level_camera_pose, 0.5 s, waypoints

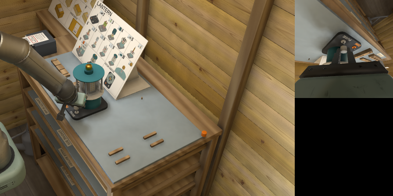R -206 1031 1099, 9 84 54, -99 0 16, 20. Camera 1100, 5 66 75, 100 -8 0
R449758525509584554401500516020

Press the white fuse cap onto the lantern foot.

R448759525509584554401500516000
